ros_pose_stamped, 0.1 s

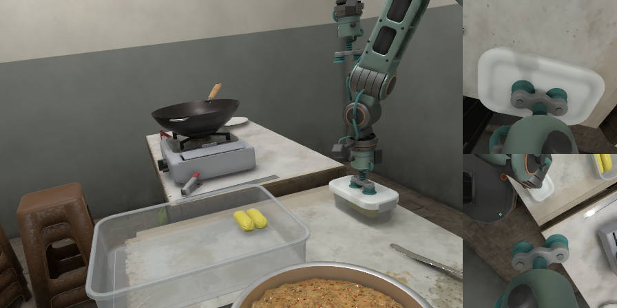R 484 39 364, 1 3 -100, 88 48 2, 40. L 438 155 64, 1 0 -100, 76 -66 0, 0. Camera 307 999 439, 48 -83 -29, -88 -46 -12
right_pose: {position: {x: 0.4835, y: 0.0391, z: 0.3636}, orientation: {x: -0.509, y: -0.860, z: -0.013, w: 0.003}}
right_gripper: {position: 0.0400}
left_pose: {position: {x: 0.4381, y: 0.1550, z: 0.0642}, orientation: {x: -0.910, y: -0.415, z: -0.004, w: 0.001}}
left_gripper: {position: 0.0000}

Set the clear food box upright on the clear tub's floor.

right_pose: {position: {x: 0.4838, y: 0.0393, z: 0.3634}, orientation: {x: -0.509, y: -0.860, z: -0.013, w: 0.004}}
left_pose: {position: {x: 0.4373, y: 0.1547, z: 0.0619}, orientation: {x: -0.910, y: -0.415, z: -0.004, w: 0.000}}
